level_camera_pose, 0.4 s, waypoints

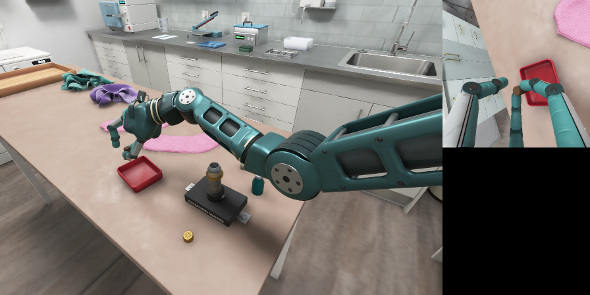R -264 348 468, -62 78 8, 77 63 -10, 21, tips 0 -26 152, 14 8 150, -13 7 149. Base. Camera 460, -1 60 80, 100 2 0
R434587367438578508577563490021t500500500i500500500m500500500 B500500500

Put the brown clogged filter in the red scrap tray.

R432600368438578508577563490007t500501500i482490488m516490489
